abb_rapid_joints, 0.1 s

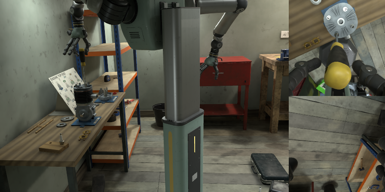R joints 84 137 -120 105 -45 7 6, 94 -634 202, 26 5 -96, 62 76 21, 117, tips 0 -68 145, 23 67 147, 0 67 147, -23 67 147. L joints 127 19 -124 105 -61 28 -94, 513 91 438, 0 -1 -100, 6 -100 1, 45, tips 0 32 145, 23 -101 130, 0 -31 147, -23 -103 129. Torso joints 919. Base. Camera -784 1034 596, 64 -72 -27, -76 -65 -5
T_ROB_R: MoveAbsJ [83.9,136.8,-120.0,105.0,-44.6,7.0,6.2], vmax, fine, tool0;
T_ROB_R: g_MoveTo 117.3;
T_ROB_R: Set_thumb [0.0,-68.3,145.1];
T_ROB_R: Set_index [23.0,66.6,147.1];
T_ROB_R: Set_middle [0.0,66.7,146.7];
T_ROB_R: Set_ring [-23.0,67.1,146.8];
T_ROB_L: MoveAbsJ [126.9,18.9,-123.8,104.7,-61.0,28.2,-93.9], vmax, fine, tool0;
T_ROB_L: g_MoveTo 44.8;
T_ROB_L: Set_thumb [0.0,31.8,144.9];
T_ROB_L: Set_index [23.0,-101.5,129.9];
T_ROB_L: Set_middle [0.0,-30.7,146.5];
T_ROB_L: Set_ring [-23.0,-102.6,129.2];
Set_torso [919.0];
Set_base [0.0,0.0,0.0];

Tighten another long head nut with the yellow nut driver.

T_ROB_R: g_MoveTo 117.7;
T_ROB_R: Set_thumb [0.0,-69.2,145.1];
T_ROB_R: Set_index [23.0,65.9,147.2];
T_ROB_R: Set_middle [0.0,66.5,147.1];
T_ROB_R: Set_ring [-23.0,66.2,146.8];
T_ROB_L: MoveAbsJ [124.0,20.3,-119.7,104.1,-65.6,26.4,-66.9], vmax, fine, tool0;
T_ROB_L: g_MoveTo 45.7;
T_ROB_L: Set_thumb [0.0,32.7,144.8];
T_ROB_L: Set_index [23.0,-102.5,128.9];
T_ROB_L: Set_middle [0.0,-31.0,146.5];
T_ROB_L: Set_ring [-23.0,-102.4,129.5];
